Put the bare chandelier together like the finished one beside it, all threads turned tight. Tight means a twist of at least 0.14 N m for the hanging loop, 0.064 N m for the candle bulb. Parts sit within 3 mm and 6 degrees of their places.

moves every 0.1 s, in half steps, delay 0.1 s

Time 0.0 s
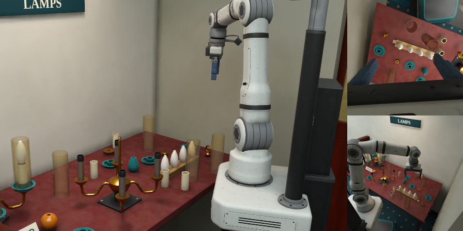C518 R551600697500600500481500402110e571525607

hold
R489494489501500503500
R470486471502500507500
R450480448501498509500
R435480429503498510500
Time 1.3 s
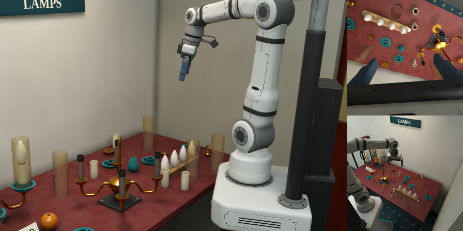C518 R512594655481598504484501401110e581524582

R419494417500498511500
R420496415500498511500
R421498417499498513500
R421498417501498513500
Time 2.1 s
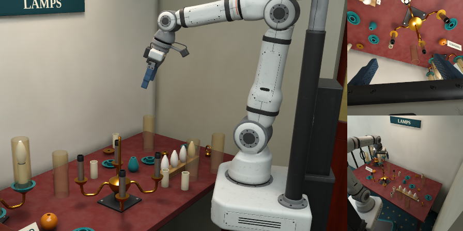C518 R479593619467594505486501401110e585524586

R419506417500498511500
R419510417499498513500
R419514417501498513500
R420518419501498513500
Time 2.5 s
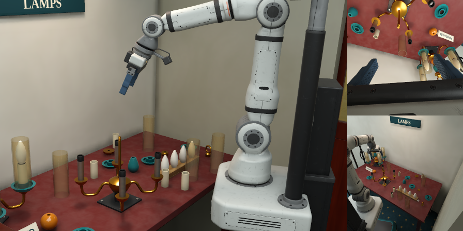C518 R462595601459591506487500401110e577524589

R432526432502498512500
R453532451500498511500
R474526473
R489512489
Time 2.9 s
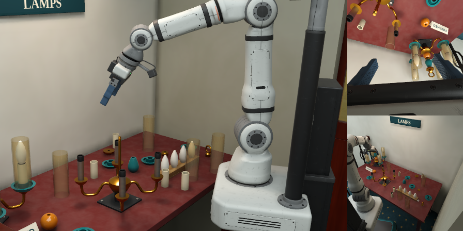C518 R452601590453588506488500401110e569524590

hold
hold
R502498501
R506490500500502500500
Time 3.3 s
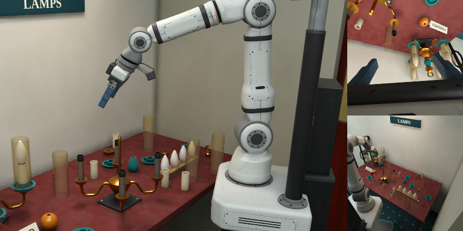C518 R451601590453588506488500401110e568524589

R509484499501506498500
R505492498500516494500
R497508497498526488500
R489522496495530485500
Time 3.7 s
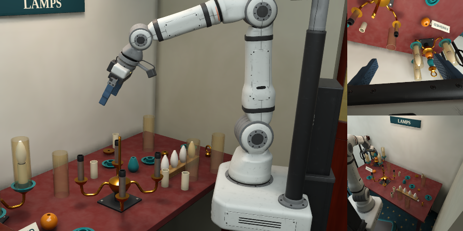C518 R453599589456589509480500402110e569524589

R486530492495532485500
R483534489495534485500
R481538488494534487500
R479542488492532486500
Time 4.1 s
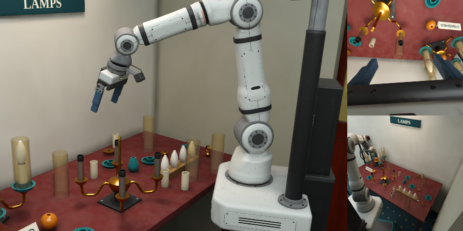C518 R449607587471594515454500411110e555526588

R479542488491532486500
R477544487490534487500
R475546486489534489469
R475546486489532489500
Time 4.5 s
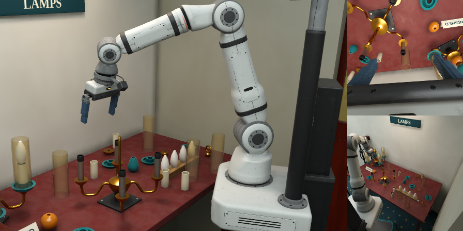C518 R444617584484598514433500425110e541530586

R476546484489532489500
R474548483488532491500
R474548483487534490500
R474548485486534492500
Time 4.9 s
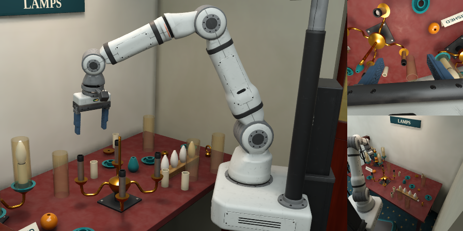C518 R439626581493599509419500441080e531534585

R472550485486532492500
R472550483485532494500
R472550483485532494500
R471550482484534496500
